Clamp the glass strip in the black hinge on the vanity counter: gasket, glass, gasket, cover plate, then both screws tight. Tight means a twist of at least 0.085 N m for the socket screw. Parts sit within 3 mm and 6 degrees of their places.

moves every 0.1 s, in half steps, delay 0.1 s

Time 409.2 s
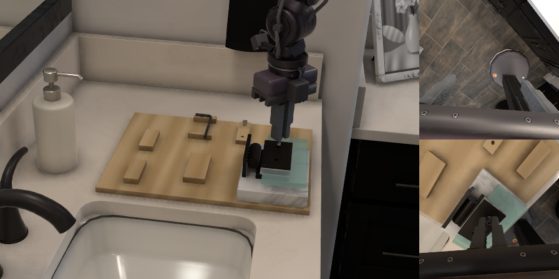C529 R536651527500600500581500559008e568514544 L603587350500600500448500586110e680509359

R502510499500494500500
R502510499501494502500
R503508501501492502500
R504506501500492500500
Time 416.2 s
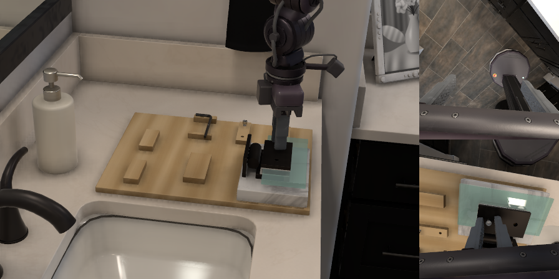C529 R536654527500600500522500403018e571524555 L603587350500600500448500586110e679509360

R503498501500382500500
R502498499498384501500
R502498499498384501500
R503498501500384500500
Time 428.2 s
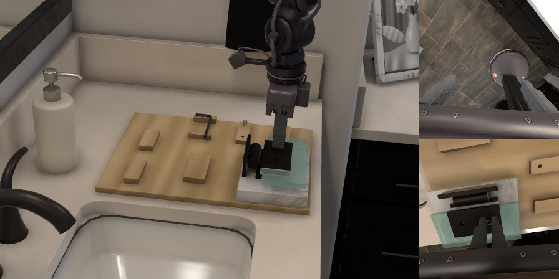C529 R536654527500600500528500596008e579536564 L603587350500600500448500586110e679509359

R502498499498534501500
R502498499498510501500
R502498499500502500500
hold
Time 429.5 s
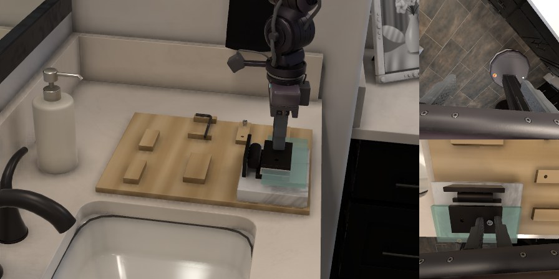C529 R536654527500600500492500600018e579535563 L603587350500600500448500586110e679509359

R503500501500384500500
R502498499500384500500
R502498499500384500500
R502498499500384500500
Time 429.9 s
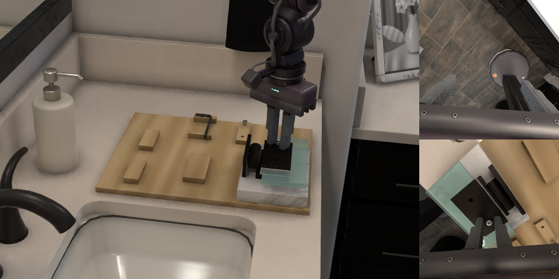C529 R536654527500600500417500556018e577532562 L603587350500600500448500586110e679509359

R503498501500384500500
R504498501501384502500
R502500499501384502500e494492494
R502498499500384500500
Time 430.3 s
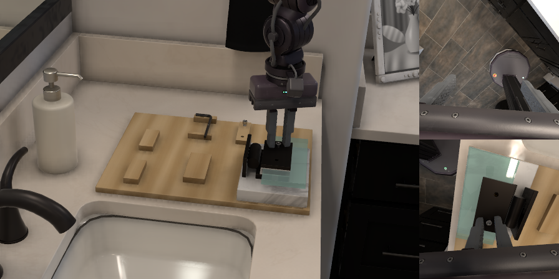C529 R536654527500600500405500470018e575529559 L603587350500600500448500586110e679509359

R502498499500384500500
R503500501500384500500
R503498501500382500500
R503498501500384500500
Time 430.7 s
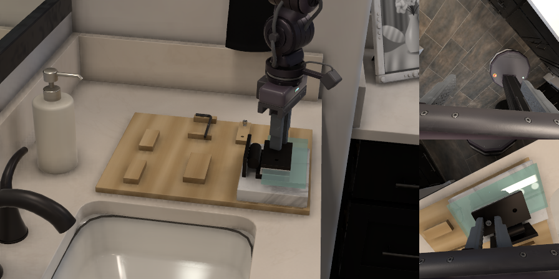C529 R536654527501600500464500407018e573526557 L603587350500600500449500586110e680509360

R502498499500384500500
R502498499498384501500
R502498499498384501500
R503498501500384500500
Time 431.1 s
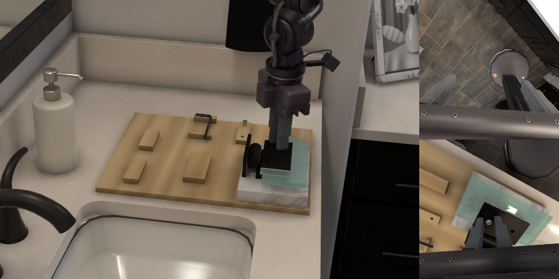C529 R536654527500600500551500414018e570523553 L603587350500600500448500586110e680509360

R504500501500384500500
R502500499500384500500
R502498499500384500500
R502498499500388500500
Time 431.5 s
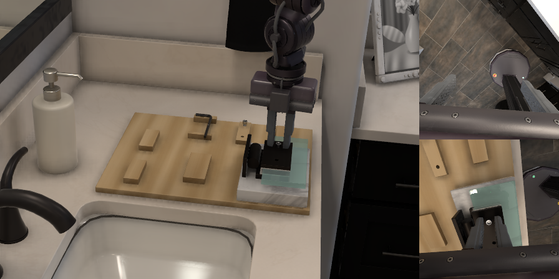C529 R536654527500600500599500486018e567520549 L603587350500600500448500586110e680509360

R503498501500408500500
R503498501498434501500
R504500499498464501500
hold
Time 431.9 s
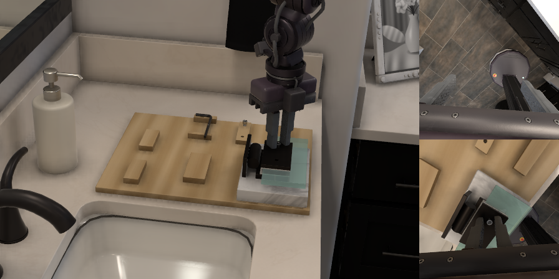C529 R536654527500600500585500553018e565517546 L603587350500600500448500586110e680509360

R502498499
hold
R503498501500500500482
hold
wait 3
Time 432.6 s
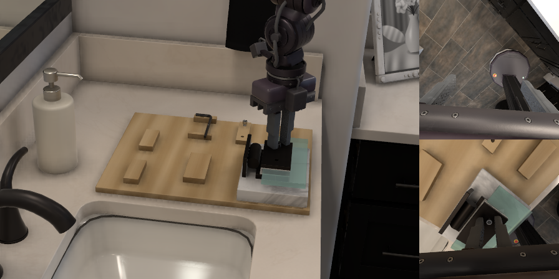C529 R536654527500600500582500557018e565517545 L603587350500600500448500586110e680509360

hold
hold
hold
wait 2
R502498499500504500500
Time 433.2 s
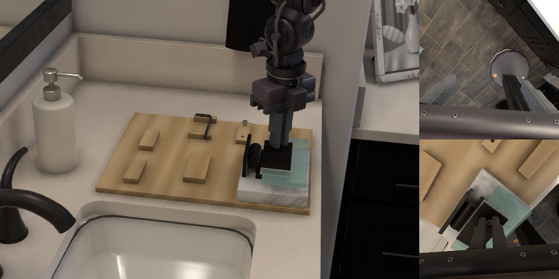C529 R536654527500600500582500557009e565517545 L603587350500600500448500586110e680509360

R502498499500524500500
R502498499501552502500
R502498499501582502500
R502498499500604500500
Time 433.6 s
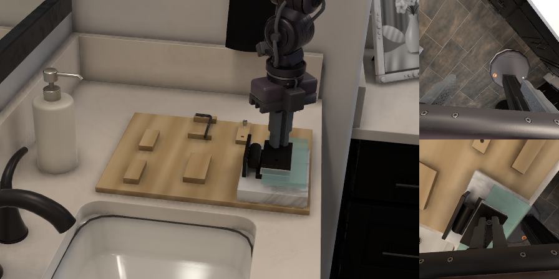C529 R536654527500600500592500540009e566518547 L603587350500600500448500586110e680509360

R502500499500614500500
R502500499500616500500
R502500499500616500500
R502500499500616500500
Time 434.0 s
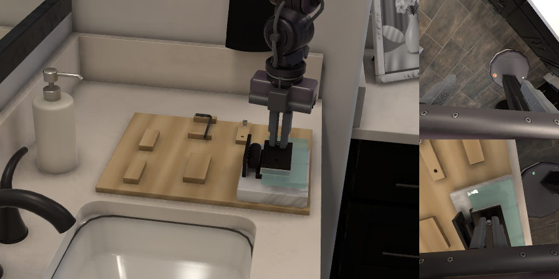C529 R536654527500600500591500458009e568521551 L603587350500600500448500586110e680509360

R502500499501616502500
R504500499501616502500
R504500499500616500500
R504500499500616500500
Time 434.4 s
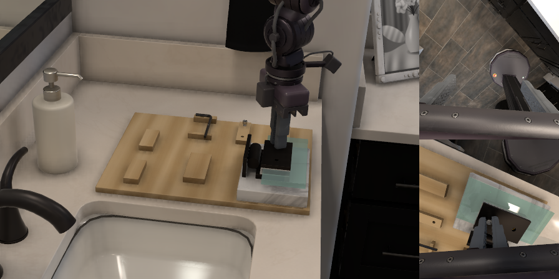C529 R536654527500600501524501403009e571524555 L603587350500600500448500586110e679509360

R504500499500616500500
R504500499500616500500
R503500497500616500500
R503500497500616500500
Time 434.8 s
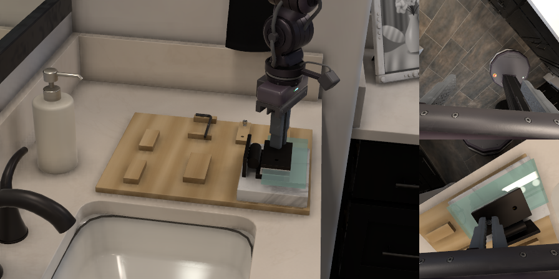C529 R536654527500600500439501421009e573527558 L603587350500600500448500586110e679509360

R503500497500616500500
R503500497500616500500
R503500497498618501500
R503500497498616501500
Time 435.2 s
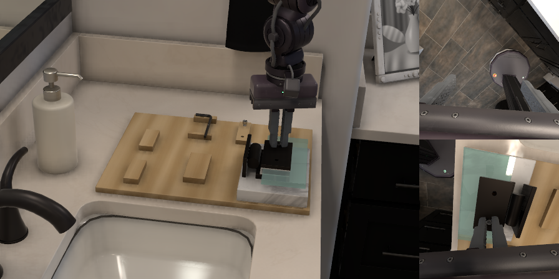C529 R536654527501600500400501499009e575530560 L603587350500600500449500586110e679509360

R501500497500616500500
R501500497500616500500
R501500497500616500500e508520512
R501500497498616501500
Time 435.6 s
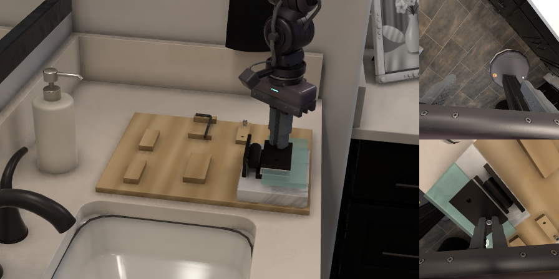C529 R536654527500600500437500577009e577533562 L603587350500600500448500586110e679509360

R501500497499616503500
R501500497501612502500
R501500497500592500500
R501500497498566501500
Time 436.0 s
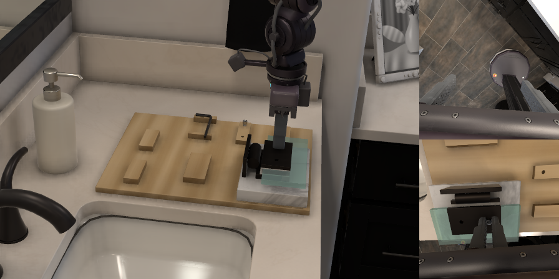C529 R536654527500600500520500598009e579536564 L603587350500600500448500586110e679509360

R501500497498536501500
hold
hold
R502500499500496500510
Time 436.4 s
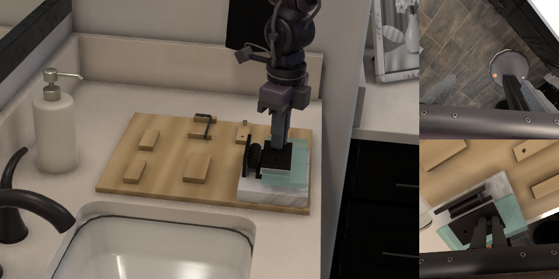C529 R536654527500600500549500587009e579537564 L603587350500600500448500586110e679509360

R502500499500490500508
R502500499500474500500
R502500499500452500500
R502500499500422500500
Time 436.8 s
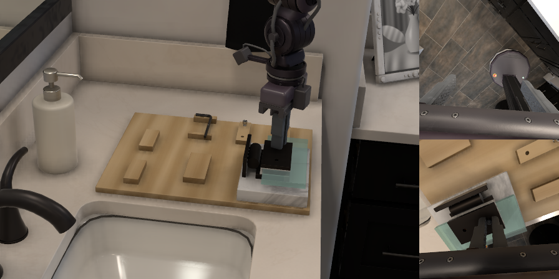C529 R536654527500600500541500591015e579537564 L603587350500600500448500586110e679509360

R502498499498396501500
R504498501500386500500
R503498501501384502500e494492496
R503498501500384500500
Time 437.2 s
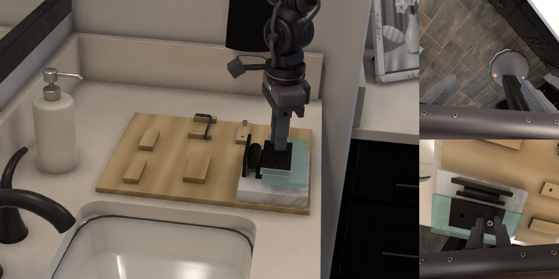C529 R536655527500600500470500595017e578534563 L603587350500600500448500586110e679509360

R503498501500384500500
R502498499500384500500
R502498499500384500500
R502500499500382500500
